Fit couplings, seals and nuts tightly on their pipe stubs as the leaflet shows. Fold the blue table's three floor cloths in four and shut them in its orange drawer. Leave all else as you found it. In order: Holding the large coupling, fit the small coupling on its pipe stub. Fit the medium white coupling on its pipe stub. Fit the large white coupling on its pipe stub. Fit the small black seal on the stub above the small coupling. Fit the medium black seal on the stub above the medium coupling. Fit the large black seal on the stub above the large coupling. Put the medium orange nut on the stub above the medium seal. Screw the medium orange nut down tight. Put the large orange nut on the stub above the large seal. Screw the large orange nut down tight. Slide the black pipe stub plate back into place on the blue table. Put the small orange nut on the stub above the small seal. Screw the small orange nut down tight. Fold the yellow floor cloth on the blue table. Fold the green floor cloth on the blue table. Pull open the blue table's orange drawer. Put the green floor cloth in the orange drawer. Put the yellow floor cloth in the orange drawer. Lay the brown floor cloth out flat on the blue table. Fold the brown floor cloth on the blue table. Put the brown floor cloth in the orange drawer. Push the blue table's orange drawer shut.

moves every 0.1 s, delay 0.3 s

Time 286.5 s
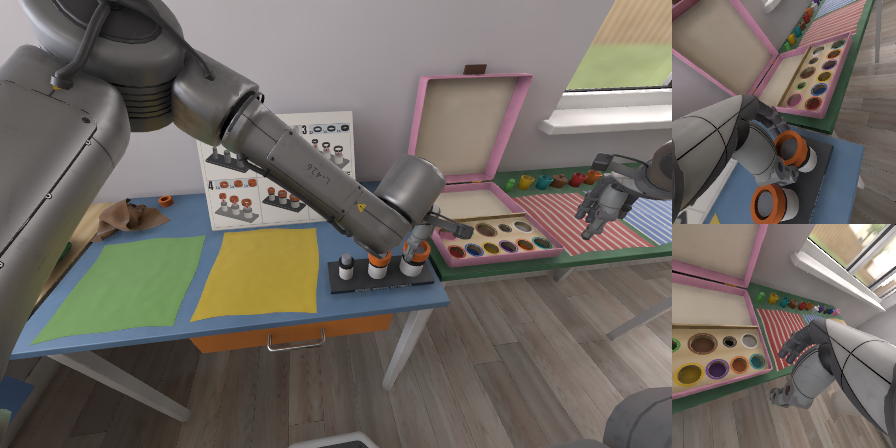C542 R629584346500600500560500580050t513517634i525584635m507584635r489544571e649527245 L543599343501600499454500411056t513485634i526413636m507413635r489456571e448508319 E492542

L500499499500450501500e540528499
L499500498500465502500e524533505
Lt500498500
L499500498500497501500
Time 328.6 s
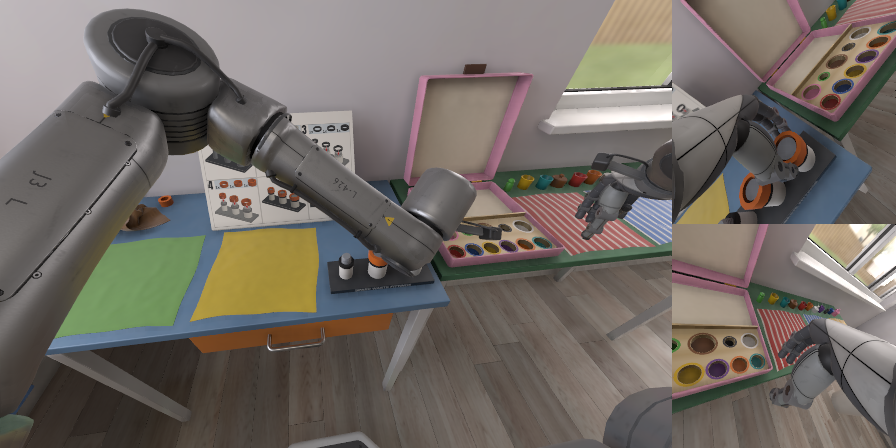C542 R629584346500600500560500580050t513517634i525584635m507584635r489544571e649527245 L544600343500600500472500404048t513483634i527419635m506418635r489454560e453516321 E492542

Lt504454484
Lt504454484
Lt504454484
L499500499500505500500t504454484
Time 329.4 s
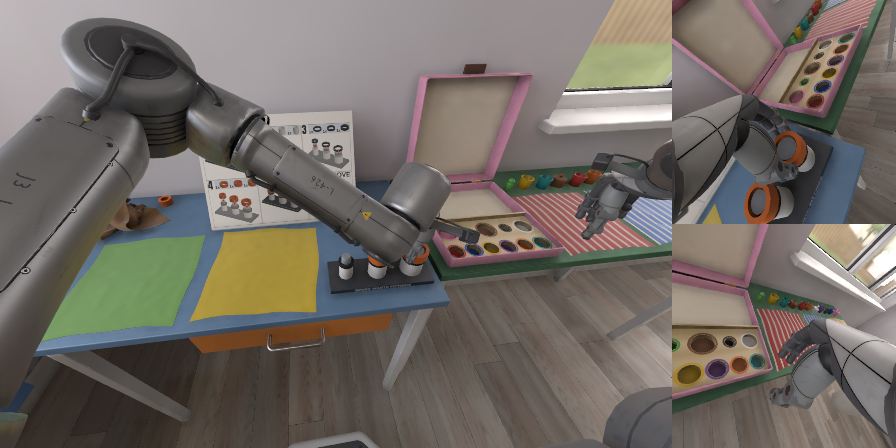C542 R629584346500600500560500580050t513517634i525584635m507584635r489544571e649527245 L544600343500600500450500414048t513482634i527419635m506418635r489454560e447517322 E492542

Lt504454484i496526493
Lt504454484
Lt504454484
Lt504454484
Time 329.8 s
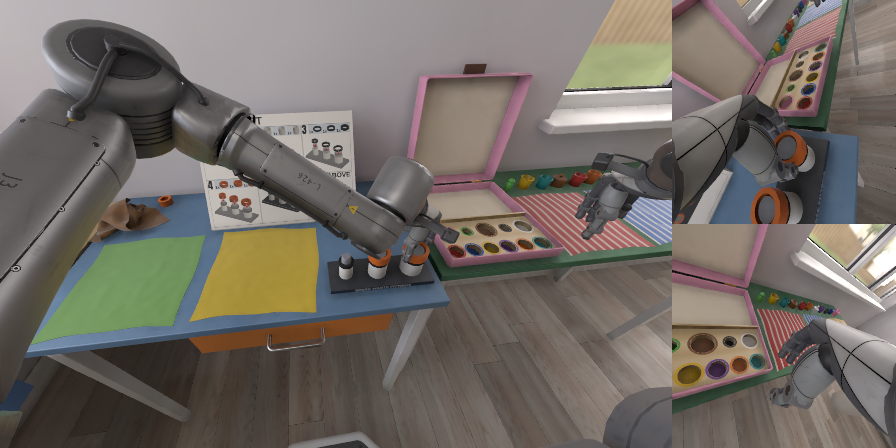C542 R629584346500600500560500580050t513517634i525584635m507584635r489544571e649527245 L544600343500600500433500425048t513482634i527418635m506418635r489454560e442517322 E492542

L498500499500506499500t504454484
L498500499500513500500t504454484e497497499
L498499499501517500500t504454484
L498499499501518500500t503455484
L498499499500513499500t503455484m501524492
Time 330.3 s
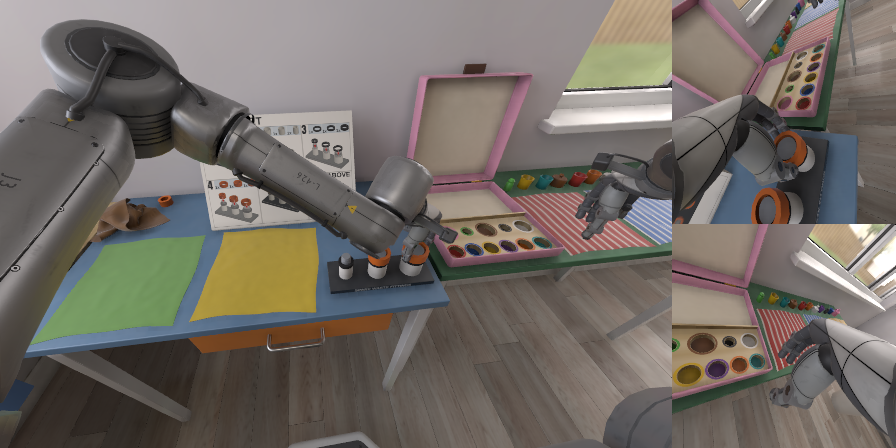C542 R629584346500600500560500580050t513517634i525584635m507584635r489544571e648527245 L543600343500600500431500427048t513482634i525418635m505418635r489454560e441517322 E492542

L499499498t503455484
L499499498500502500500t503455484
Lt503455484
L499499498500502500500t502455484
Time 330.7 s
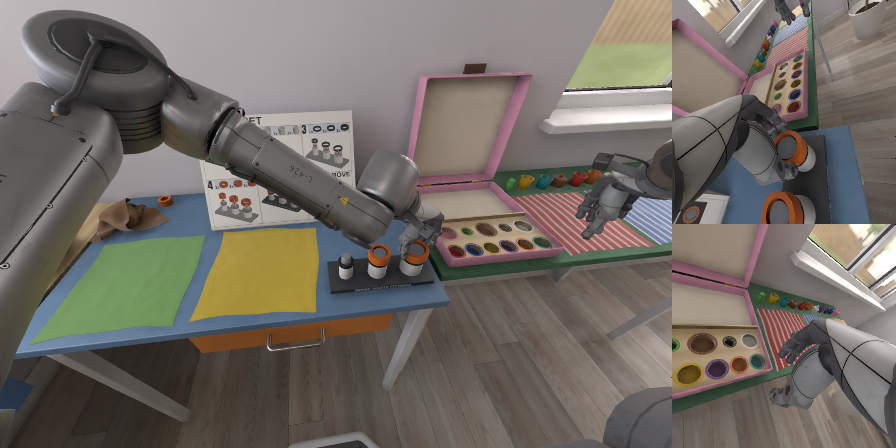C542 R629584346500600500560500580050t513517634i525584635m507584635r489544571e649527245 L543600343500600500417500444048t513482634i525418635m505419635r489454560e439516322 E492542

L499500498500507500500t502455484
L499500497500514500500t502455484
L499500497500518500500t502455484
L499500497499520500500t502456485
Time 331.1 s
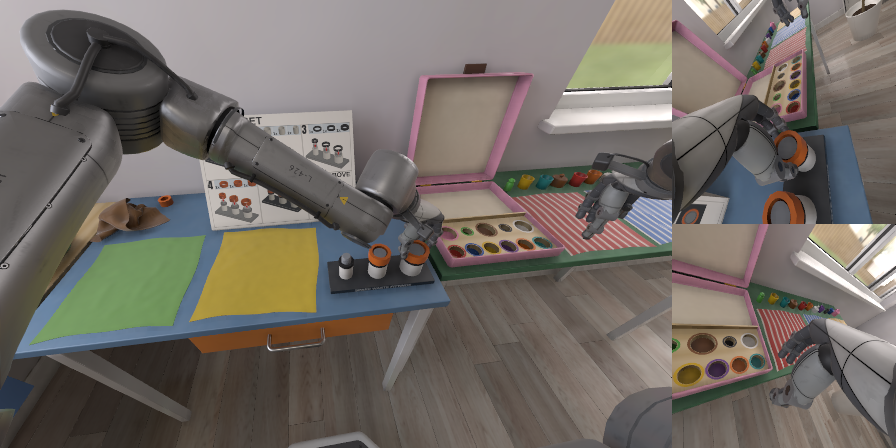C542 R629584346500600500560500580050t513517634i525584635m507584635r489544571e649527245 L543600343500600500417500444048t513482634i525417635m505419635r489454560e439516322 E492542

L499499497500515500500t502456485i499528493e513481493
L499499496500508500500t501456484
Lt501455484
Lt501456484
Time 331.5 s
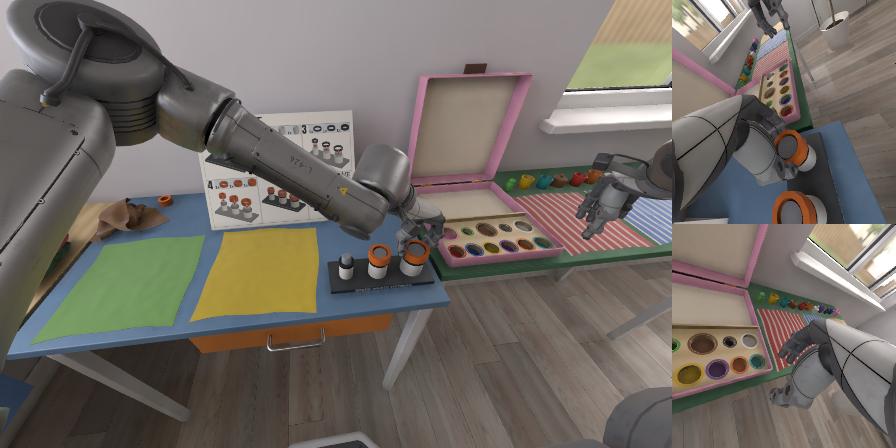C542 R629584346500600500560500580050t513517634i525584635m507584635r489544571e649527245 L543600343500600500407500463047t513481634i524417635m505419635r489454560e440512320 E492542

Lt501456484
L499500496500508501500t501456484
L499500496500515501500t501456484e518483492
L499499497500519500500t500456484e511494497
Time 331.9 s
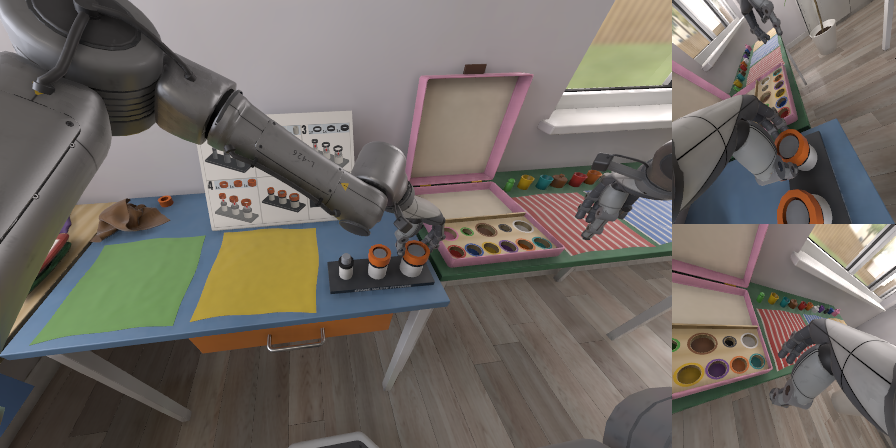C542 R629584346500600500560500580050t513517634i525584635m507584635r489544571e649527245 L543601344500600500406500467047t513481634i525417636m505420635r489454560e441509319 E492542

L499499496501520500500t500456484
L499500494500516500500t500457485i497529492m500519493
L498499495t500457485
Lt499458485
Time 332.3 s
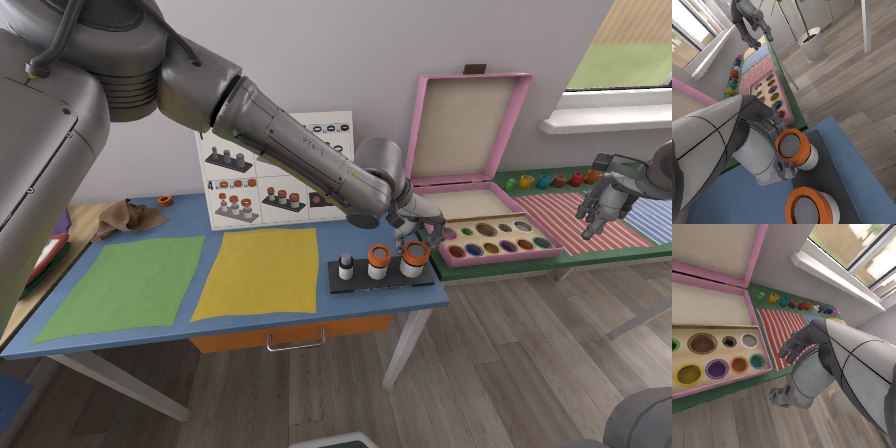C542 R629584346500600500560500580050t513517634i525584635m507584635r489544571e648527245 L543601344500600500402500481045t514480634i526417636m506422635r489454560e445505318 E492542

L498499495500502501500t499459485i498530492
Lt499459485
Lt499459485
L498499497t499459485
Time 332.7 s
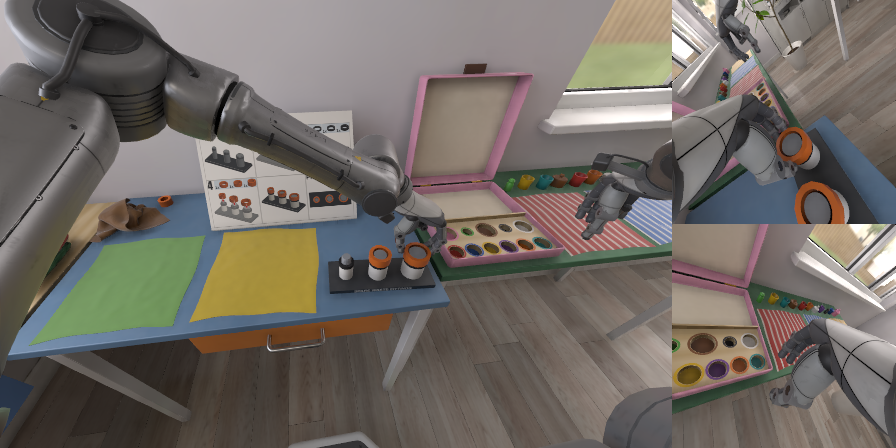C542 R629584346500600500560500580050t513517634i525584635m507584635r489544571e649527245 L543601343501600500400501493043t514479633i525416636m506423635r489454560e442511320 E492542

L498499497500506501500t499459485
L498499497500514501500t498459485
L498499497500518501500t498459485
L497500496500520500500t498460485m501516494e498536510
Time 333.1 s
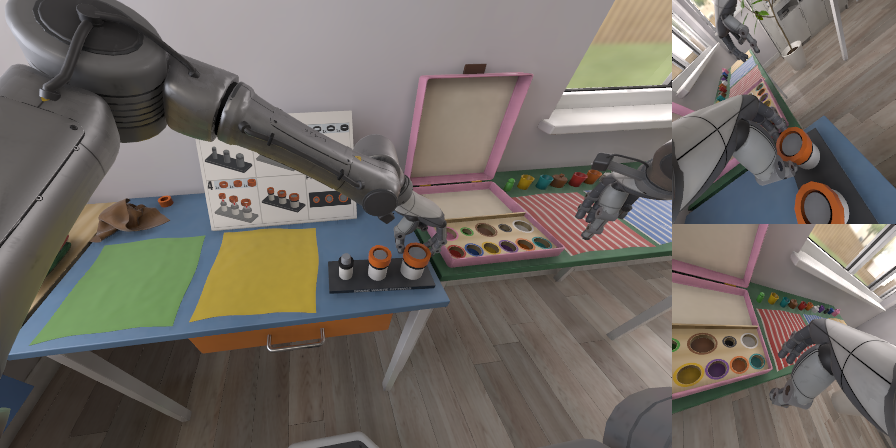C542 R629584346500600500560500580050t513517634i525584635m507584635r489544571e648527245 L543601343501600500400501494043t514479633i525416636m506423635r489454560e442512320 E492542

L497499496500515500500t497463486i497532491m501511496e501524506
Lt498460484i496537489m500515495e502513503
Lt498461485i496538489
Lt498461485
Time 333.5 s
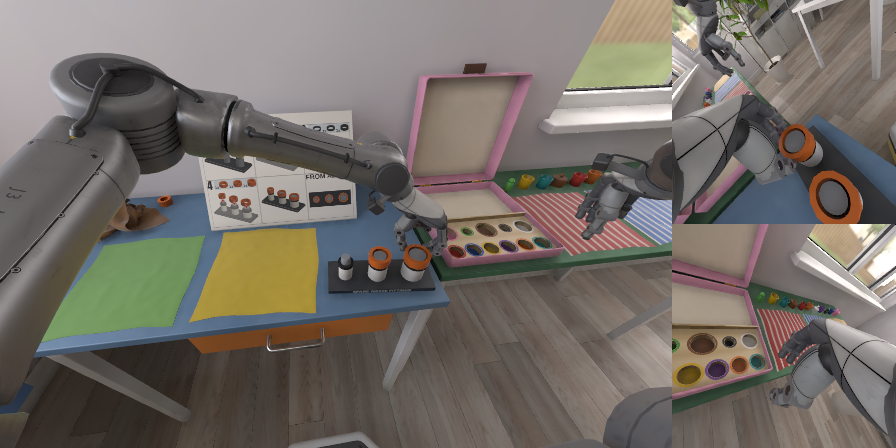C542 R629584346500600500560500580050t513517634i525584635m507584635r489544571e648527245 L544601343501600501402501517035t515474632i526416636m507429633r489454560e439523324 E492542

Lt498460484i497539488
L496500496499506501500t498460484m500513495
L496500495499513501500t497460484i494540487m500510497
L497500496499517501500t496465485i492534491m500499502
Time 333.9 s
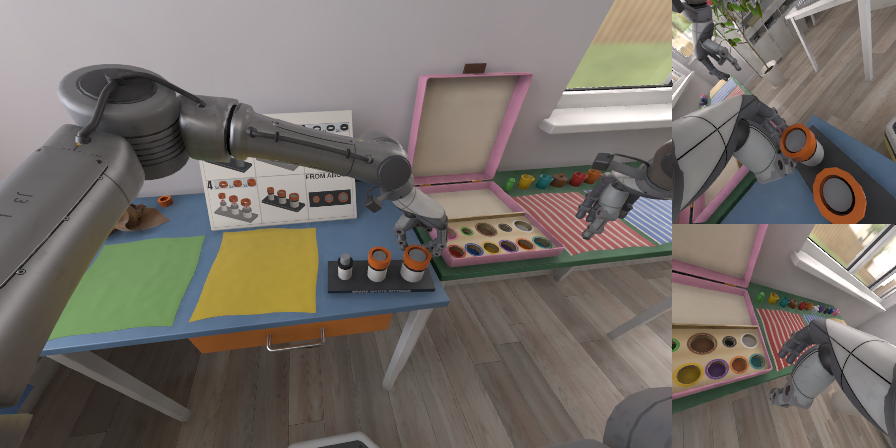C542 R629584346500600500560500580050t513517634i525584635m507584635r489544571e648527245 L544600343501600501402501521033t515473633i526416636m506432634r489454560e438526324 E492542

L497500497500518501500t495470488i496532492m501493504
L497499497500514501500t493475490i501530493m501492504
Lt491481492i500530493m501495502
Lt492487495i500527494m499506496
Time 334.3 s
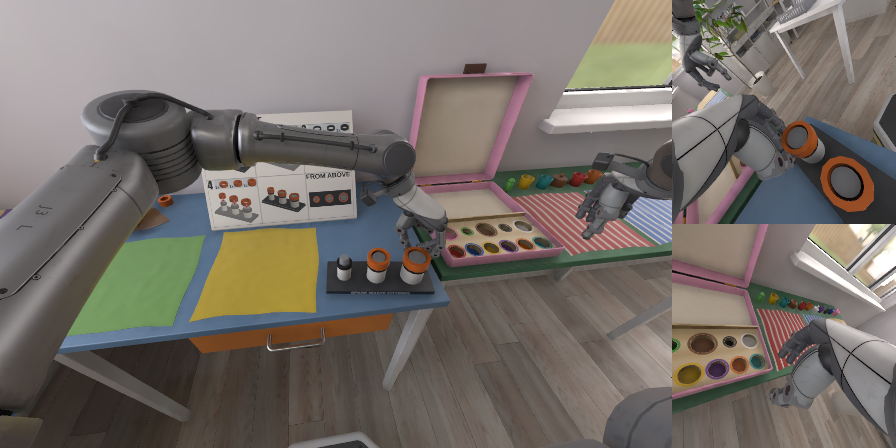C542 R629584346500600500560500580050t513517634i525584635m507584635r489544571e649527245 L544600343501600500407501537021t516465632i523416636m506442631r489454560e439532326 E492542

L496500496t491490496i500525494m499506496
L496500497t490492497i499523495m499503498
Lt492494498i498519496m500499501
Lt496497499i499508499m500499501
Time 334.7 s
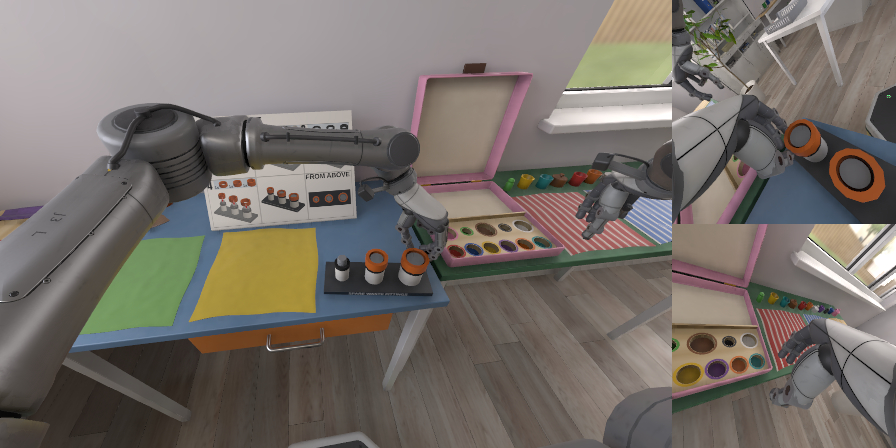C542 R629584346500600500560500580050t513517634i525584635m507584635r489544571e648527245 L544600343502600500411501545017t517462631i526418636m506439631r489454560e441536326 E492542

L495499499t500499500i500499500
L495499500t500500499
L496498500t500501500i500501500m500499500
Li500502500m500498500
Lt500502501i500502500m500497500
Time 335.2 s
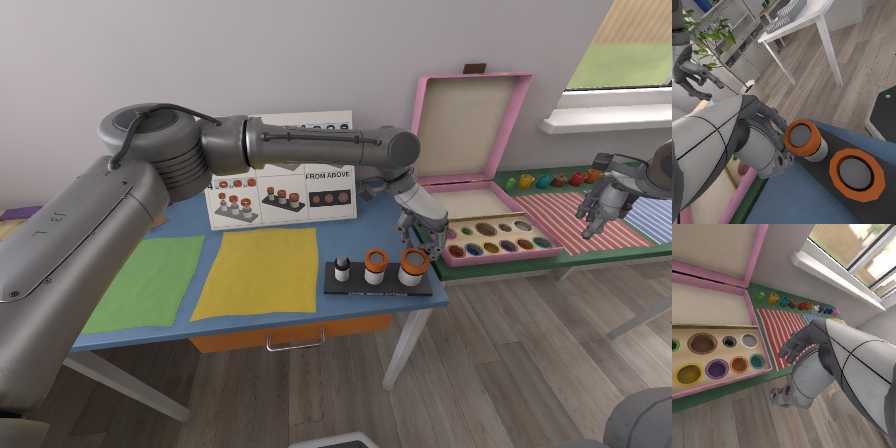C542 R629584346500600500560500580050t513517634i525584635m507584635r489544571e648527245 L543600343501600500411501545019t517463631i526415637m506440631r489454560e441536326 E492542

L498492499500500501500t499507501i500499499m500492501r500501502
L498483499t499507501i500503499m500490502r500502505e504490499
L497478499t498509502i500501499m501488503r500501506e501487498
L496478498t498511502i500499499m501487503r500501506e500487498
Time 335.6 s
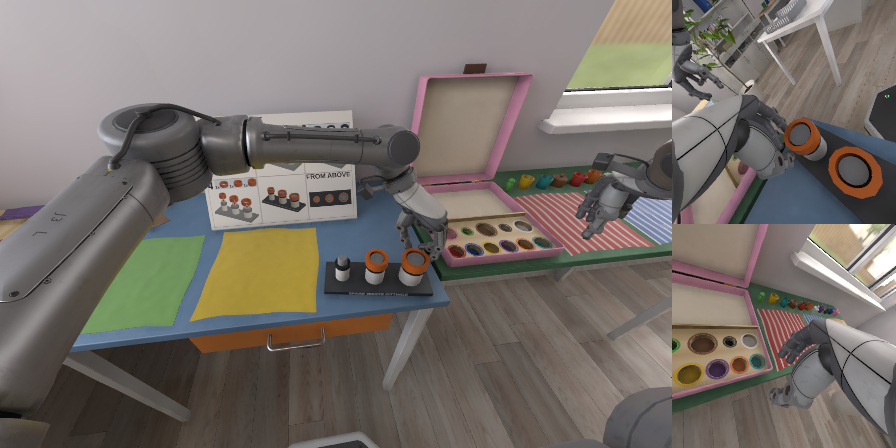C542 R629584346500600500560500580050t513517634i525584635m507584635r489544571e649527245 L543600344501600500411501545024t516465632i526413637m506437631r489454560e441536326 E492542

L493484497500494500500t498511501i499496499m500489501r500501505e492488498
L489491497500487500500i499498500m500493501r500501504e484484497
L484496497500483500500i500500501m500496500
L482498496500481500500i500502500r500500502
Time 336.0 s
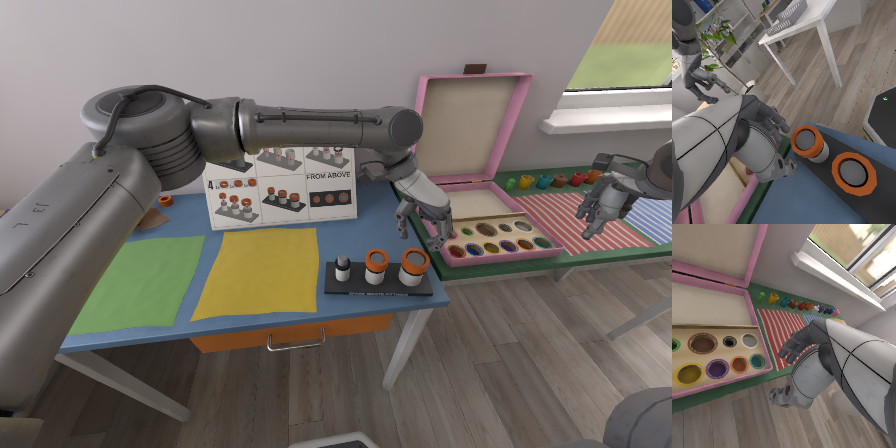C542 R629584346500600500560500580050t513517634i525584635m507584635r489544571e649527245 L542592344500600500411500545044t514477634i526413635m507421635r489456567e441531326 E492542

L482499496500481500500i500503500m500499500
L482499496500482500500i500503500e484471489
L481499496500482500500e488467487
L481498496500482500500e492464485
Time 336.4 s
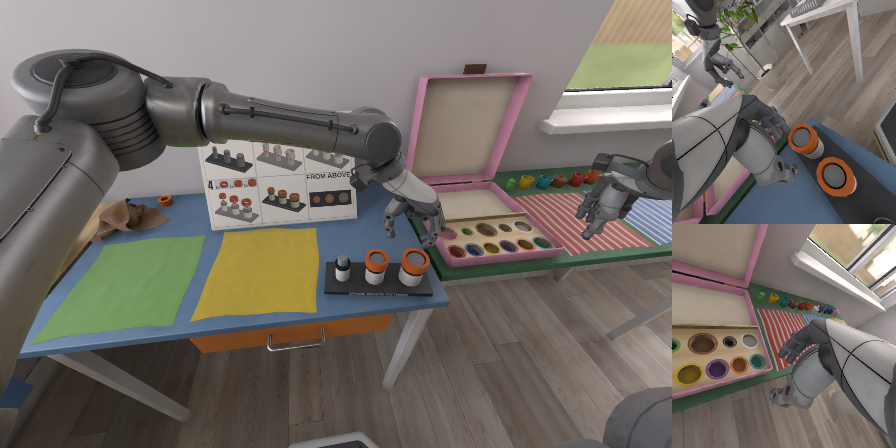C542 R629584346500600500560500580050t513517634i525584635m507584635r489544571e649527245 L536591343500600500402500521052t513482634i526413635m507415635r489457571e432522323 E492542

L482498496500481500500i500501500
L482499496500481500500
L482499496500482500500e503465481
L482499495500482500500e492485490
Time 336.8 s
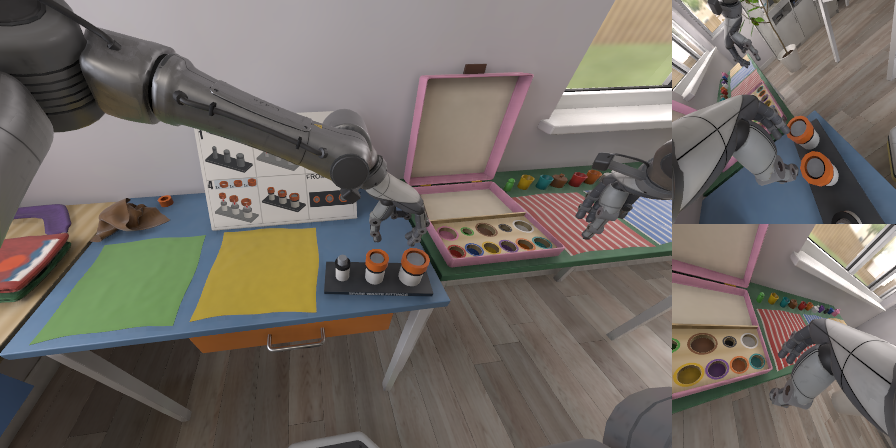C542 R629584346500600500560500580050t513517634i525584635m507584635r489544571e649527245 L529590342500600500400500494051t513482634i526415636m507415635r489457571e427508318 E492542

L481500495500481500500e477507500
L481500496500481499500e470519504
L482500496500482499500
L483499496500482499500
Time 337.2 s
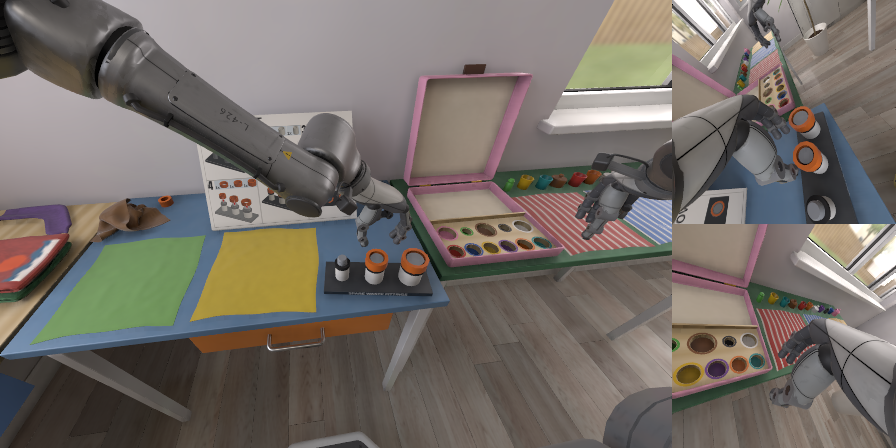C542 R629584346500600500560500580050t513517634i525584635m507584635r489544571e648527245 L521590340499600500405499468051t513482634i526415636m507415635r489457571e426494311 E492542

L483498496500481500500
L482499496500481500500
L482499496500482500500
L482500496500482500500
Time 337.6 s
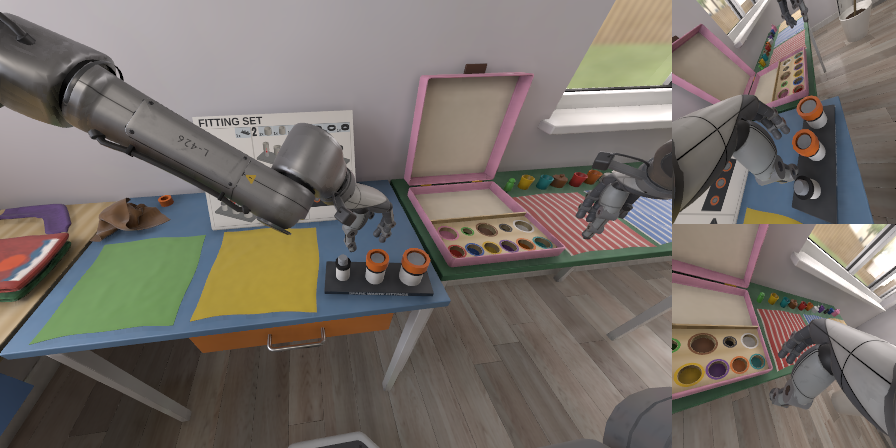C542 R629584346500600500560500580050t513517634i525584635m507584635r489544571e649527245 L514590339500600500417500444051t513482634i526415636m507415635r489457571e414501312 E492542

L484500497500482500500
L486503497500483501500e501500501
L489507497500488501500e502502502
L493511497e501507504
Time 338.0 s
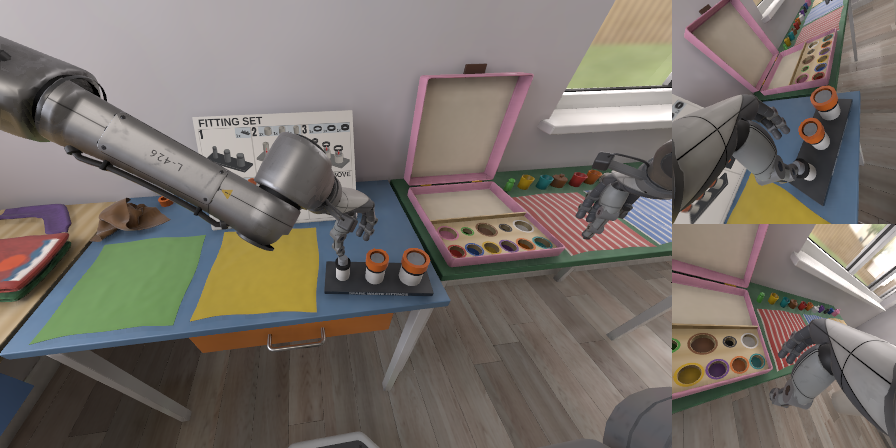C542 R629584346500600500560500580050t513517634i525584635m507584635r489544571e649527245 L507590338501600500436501424051t513482634i526415636m507415635r489457571e408505311 E492542

L496514498
L498515499
L499512499500500500500
hold
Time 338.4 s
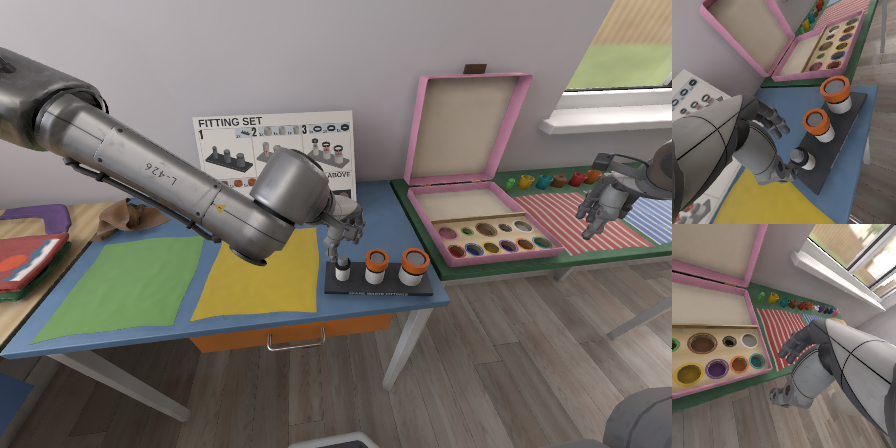C542 R629584346500600500560500580050t513517634i525584635m507584635r489544571e649527245 L503593337500600500447500415051t513482634i526415636m507415635r489457571e407507312 E492542

hold
hold
R483499497500493500500t500497500i500503500m500503500 L499505499
R467499495500486500500t499496500i500505500m500505500 L499512499
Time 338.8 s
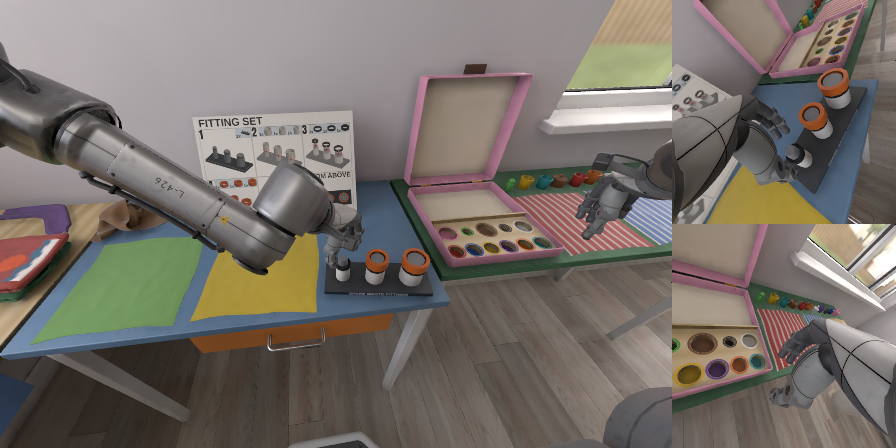C542 R629584346500600500560500580050t513517634i525584635m507584635r489544571e649527245 L503598337500600500447500415051t513482634i526415636m507415635r489457571e407511314 E492542

R459499494501482500500 L499516499
R459499494501482500500 L499515499
R460500493500482500500e500500506 L500515499
R460500493500482501500e499499508 L500515499
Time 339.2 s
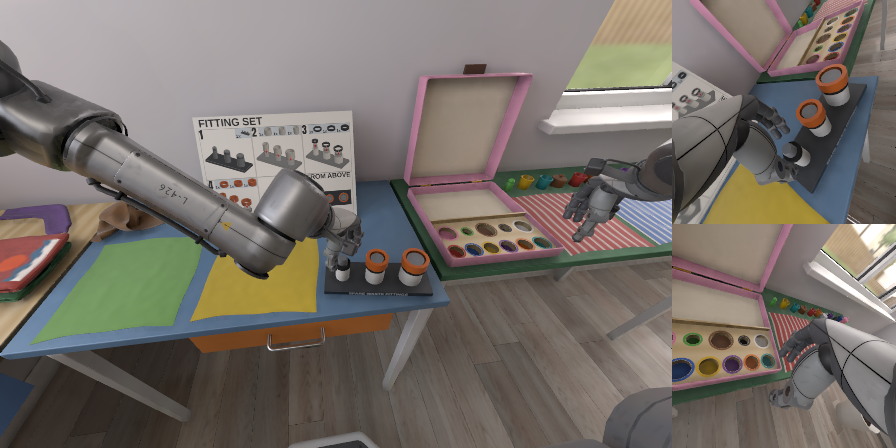C542 R621584345500600500550500587057t513514634i525588635m507588635r489544571e649527245 L503601337500600500447500415051t513482634i526415636m507415635r489457571e407513315 E492542

R460499494500482501500e499497509 L499515499
R460500494500483501500e499495511 L499514499t500499500i500502500m500501500
R459500494500483501500e498495515 L499509499t501495500i500506500m500505500
R459500494500482501500 Lt501492501i500509500m500508501
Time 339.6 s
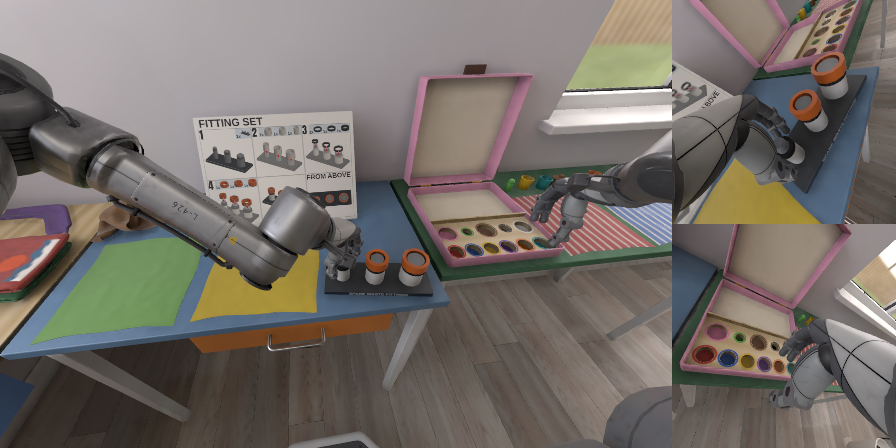C542 R604584343500600500526500597059t513514634i525589635m507589635r489544571e649526247 L503608337500600500447500415051t513482634i526415636m507415635r489457571e407520317 E492542

R460499493500482501500 Lt502490501i500510500m500510501
R460499493500482500500 Lt502490500i500510500m500511500
R459500494500482500500 Lt502490500i500507500m500511499
R460501495500483501500 Lt500499500i500506500m500506500
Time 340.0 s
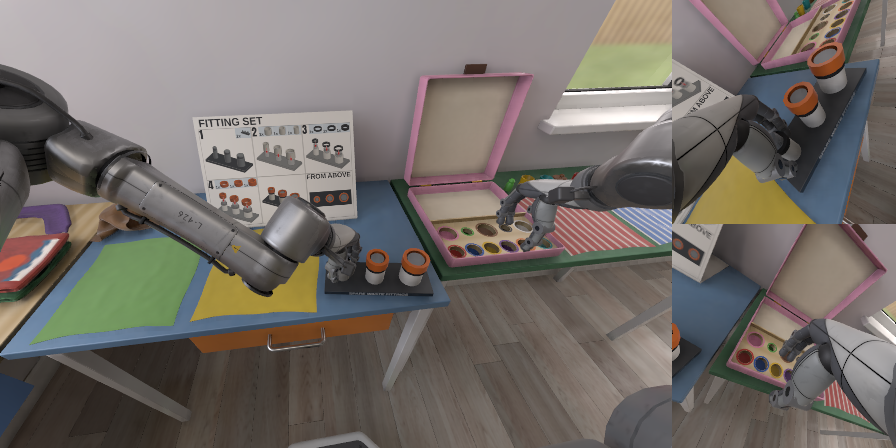C542 R588585340500600500500500600059t513514634i525589635m507589635r489544571e648524252 L503611337500600500447500415038t514476634i526423636m507422636r489457571e408524318 E492542

R461502495500484501500 Lt501492498i499505499m500504498
R462504495500485501500 Lt503474490i498512495m499511494r500500497
R463506496500487501500 Lt505459482i497519493m499518491
R464507497500489501500 Lt505457479i497521491m499520490r500500497
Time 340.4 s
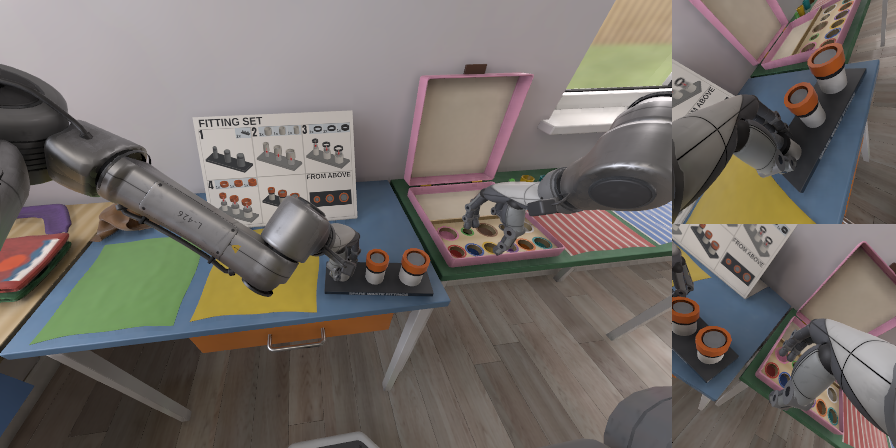C542 R571585338501600500476500597059t513514634i525589635m507589635r489544571e646519261 L503611337500600500447500415026t515472635i526431636m507430636r489457571e408524318 E492542

R465507498500490501500e483484534 Lt505457479i496523491m499522490r500500497
R466508498500490500500 Lt505457480i496524491r500500497
R466508498500490500500 Lt505458480r500500497
R468508497500490501500 Lt505459480i497523491m501520490r500499497
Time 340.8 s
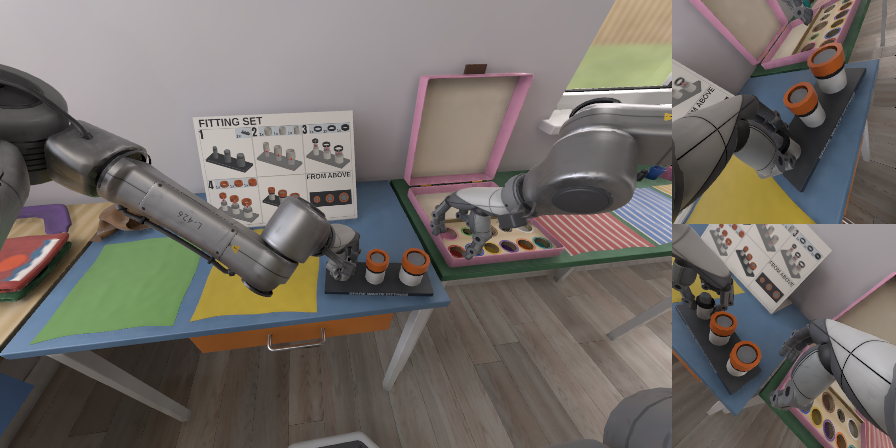C542 R556588337500600500458500591059t513514634i525589635m507589635r489544571e642514273 L503611337500600500447500415022t515469634i526431635m506431635r489456568e408524318 E492542

R480504498 Lt504461482i496521492m501517492r500499497
R493501498 Lt504463484i496520493m501516493r500499497
Lt503465485i496519493
Lt503466486m501515493r500499498
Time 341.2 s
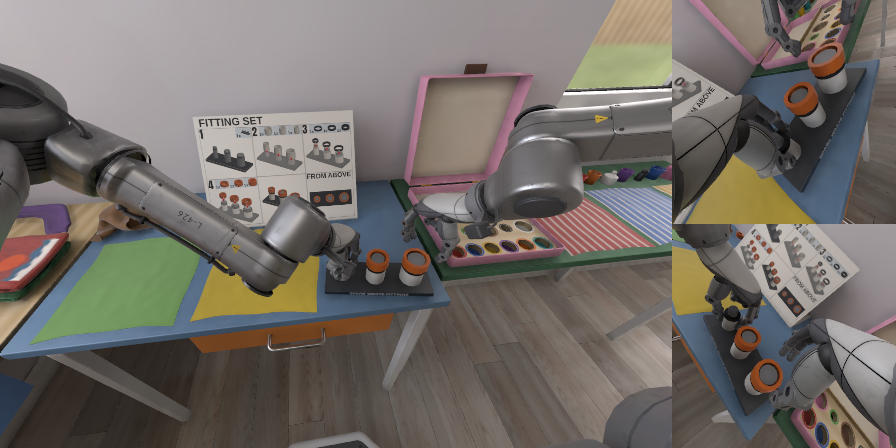C542 R543592336500600499446501584059t513514634i525589635m507589635r489544571e634508287 L503611337500600500447500415021t515469634i527431635m505432635r489456564e408524318 E492542

R499500499 Lt503467487i497518493
R499505500 Lt503468487m500515493r500498499
R499509499 Lt503468488i497518494
R499512499 Lt502468487i496517494
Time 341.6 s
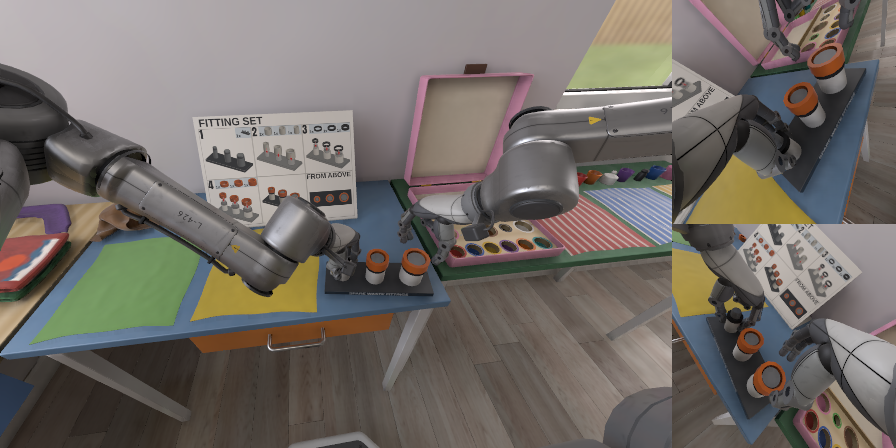C542 R543592336500600500446500584059t513514634i525589635m507589635r489544571e633508289 L503611337500600500447500415022t515469634i526431636m506431635r489455561e408524318 E492542

R499512499 Lt503467487i496518494
R499512499 Lt503467487
R500512498 Lt503465486i497519493m500516493
R500507498 Lt503465486
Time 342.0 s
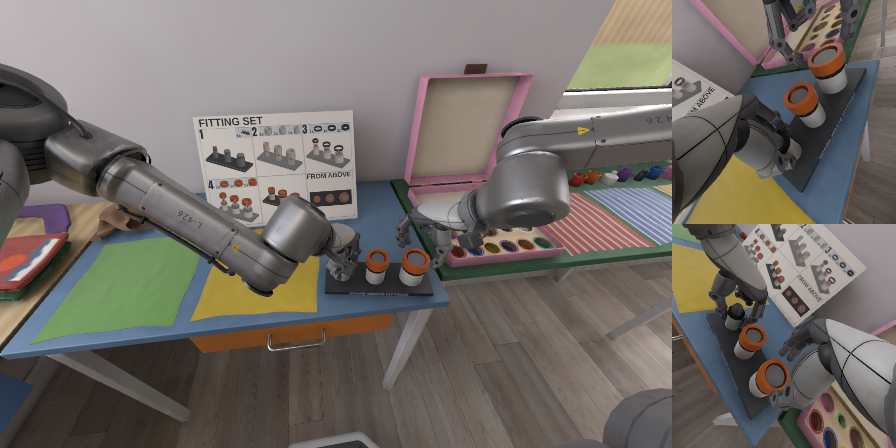C542 R543596337499600500446500584059t513514634i525589635m507589635r489544571e632509291 L503611337500600500447500415022t515469634i526431635m506431635r489453560e408524318 E492542

Lt503466486i496519493
R499499499 Lt503466486
Rt500503500i500498500m500498500 Lt503466486m499515493
Rt501506500i500495500m500495500 Lt503466486
